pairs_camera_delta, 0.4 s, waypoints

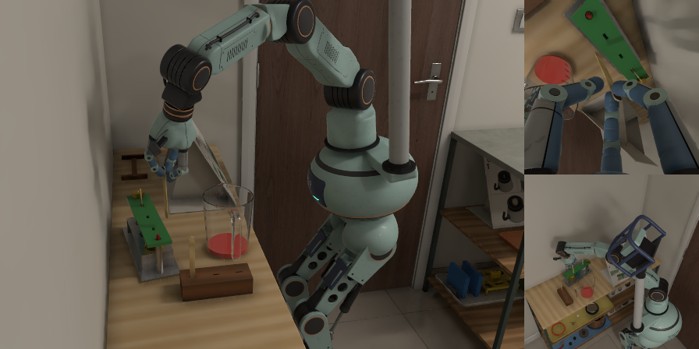R -209 -8 1135, -26 76 60, -66 -59 46, 8, tips 0 -19 147, 7 4 146, -6 4 146. Base. Camera 697, 3 -91 -41

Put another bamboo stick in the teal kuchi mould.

position x=-51 y=-12 z=+38 rotation rx=-0.3 ry=+18.2 rz=+8.6 grip=-8 thumb thumb_x=+0 thumb_y=+0 thumb_z=+0 index index_x=-8 index_y=-1 index_z=-3 middle middle_x=+8 middle_y=+0 middle_z=-3 | base forward=+0 left=+0 turn_left=+0.0
